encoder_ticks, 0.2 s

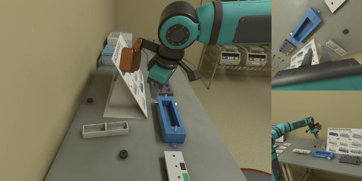R joints 27 -5 102 -16 77 21, 548 -309 195, -2 -29 -96, 70 68 -22, 30. Base. Camera 745 104 468, -24 -82 -52, -97 25 6
2350,1997,3207,1868,2920,2289,30,0,0,2048

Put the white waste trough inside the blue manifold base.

2285,2003,3242,1811,2886,2509,30,0,0,2048
